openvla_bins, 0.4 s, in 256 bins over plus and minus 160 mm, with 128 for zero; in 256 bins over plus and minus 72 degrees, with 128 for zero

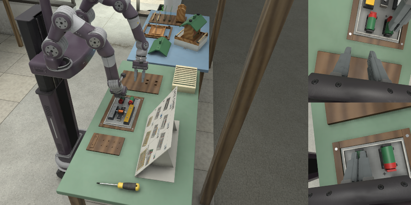R -207 -48 1582, 6 28 96, 98 15 -11, 5. L -97 -148 1608, -11 95 28, -99 -14 9, 38. Base. Camera 1074, 5 -75 -66

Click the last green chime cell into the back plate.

127 132 134 128 128 128 21 127 128 128 128 128 128 102 128 128 128
